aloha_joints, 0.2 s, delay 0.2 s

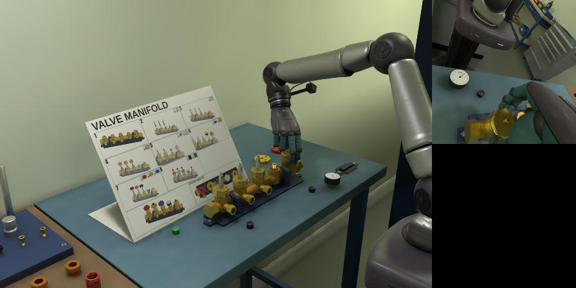R joints 29 42 31 71 1 102 -144, 500 -50 85, 0 0 -100, -81 58 0, 46, tips 15 16 125, 23 77 126, 6 76 126, -10 40 66, -22 39 59. Torso joints 604. Base. Camera -217 966 632, 65 -65 -38, -71 -70 -1
[0.506, 0.736, 0.541, 1.238, 0.011, 1.788, -2.506, 0.48, 0.015, 0.016, 0.125, 0.023, 0.077, 0.126, 0.006, 0.076, 0.126, -0.010, 0.040, 0.066, -0.022, 0.039, 0.059, 0.604, 0.000, 0.000, 0.000]

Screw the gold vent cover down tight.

[0.505, 0.737, 0.540, 1.237, 0.010, 1.789, -2.505, 0.27, 0.016, 0.038, 0.120, 0.022, 0.064, 0.123, 0.006, 0.063, 0.122, -0.010, 0.040, 0.063, -0.022, 0.039, 0.057, 0.604, 0.000, 0.000, 0.000]
